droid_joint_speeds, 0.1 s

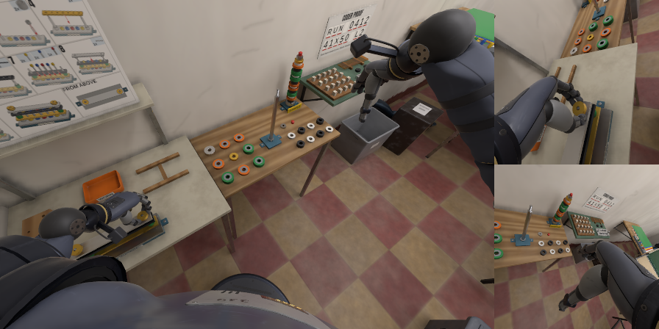R joints 66 38 -46 103 -133 97 -136, 600 -197 1188, 0 0 -100, 100 0 0, 96, tips 15 -12 123, 21 106 124, 4 106 125, -13 107 122, -28 104 102. L joints -44 25 31 132 47 -60 -13, 286 380 917, 0 0 -100, -99 13 0, 22, tips 15 -29 124, 24 -65 125, 6 -66 125, -10 -40 66, -21 -39 59. Torso joints 820. Base. Camera 122 13 1520, 57 10 -82, 18 -98 0

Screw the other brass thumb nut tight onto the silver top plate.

[0.00, 0.00, 0.00, -0.01, 0.00, 0.00, 0.00, 0.00, 0.000, 0.000, 0.000, 0.000, 0.000, 0.000, 0.000, 0.000, 0.000, 0.000, 0.000, 0.000, 0.000, 0.000, 0.000, 0.01, 0.00, 0.00, 0.00, 0.00, 0.00, 0.00, 0.94, 0.000, 0.000, 0.000, 0.000, 0.000, 0.000, 0.000, 0.000, 0.000, 0.000, 0.000, 0.000, 0.008, 0.001, -0.013, 0.000, 0.000, 0.000, 0.00]
